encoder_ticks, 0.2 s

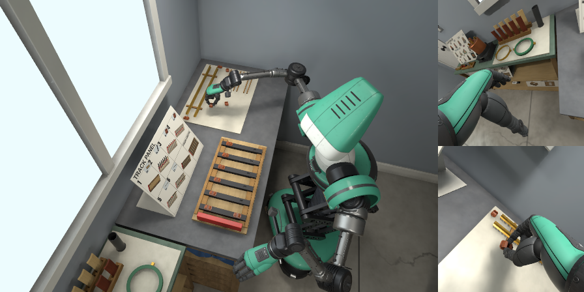R joints 89 94 -66 104 71 -59 34, 545 -509 901, 10 -2 -100, 94 -32 10, 1, tips 15 36 124, 16 60 125, 6 44 64, -10 42 57, -22 41 52. L joints 65 56 -2 111 56 -113 25, 515 386 1026, 1 -1 -100, -99 -17 -1, 96, tips 15 12 123, 21 -106 124, 4 -106 125, -13 -107 122, -28 -104 102. Torso joints 135. Base. Camera 662 646 2046, -8 -60 -80, -99 14 0
3057,3119,1295,3231,2854,1376,2434,1,15,36,124,16,60,125,6,44,64,-10,42,57,-22,41,52,2787,2685,2030,3308,2680,760,2336,96,15,12,123,21,-106,124,4,-106,125,-13,-107,122,-28,-104,102,135,0,0,2048

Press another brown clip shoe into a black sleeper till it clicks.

3045,3128,1307,3340,2880,1397,2406,0,16,44,121,17,51,122,6,45,63,-11,42,56,-21,41,51,2787,2685,2030,3308,2680,760,2336,96,15,12,123,21,-106,124,4,-106,125,-13,-107,122,-28,-104,102,135,0,0,2048
